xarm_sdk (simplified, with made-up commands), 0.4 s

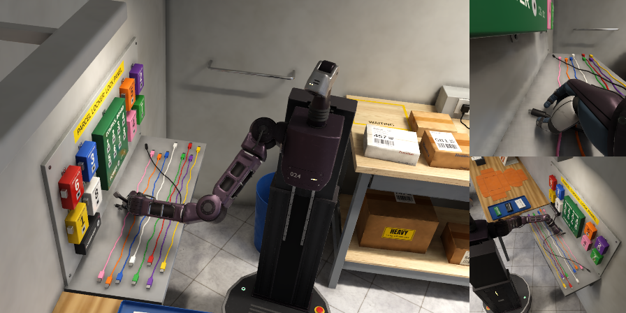R 194 -651 872, -3 -65 -76, -100 2 3, 12, tips 13 22 104, 13 57 106, 5 37 62, -8 34 56, -17 32 50. Base. Camera 1429 54 2152, -79 -18 -59, -28 96 8
arm.set_servo_cartesian([193.7, -650.6, 872.4, 177.8, -40.6, -89.6])
arm.set_gripper_position(123)
arm.move_thumb(12.6, 22.4, 104.3)
arm.move_index(13.1, 56.7, 105.5)
arm.move_middle(5.4, 36.7, 62.2)
arm.move_ring(-7.9, 33.5, 55.7)
arm.move_little(-17.4, 32.4, 50.0)
base.move(0.0, 0.0, 0.0)

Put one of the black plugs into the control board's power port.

arm.set_servo_cartesian([193.1, -657.7, 860.2, 178.0, -40.6, -89.6])
arm.set_gripper_position(124)
arm.move_thumb(12.6, 22.2, 104.4)
arm.move_index(13.0, 56.9, 105.5)
arm.move_middle(5.4, 36.7, 62.8)
arm.move_little(-17.2, 32.4, 50.1)
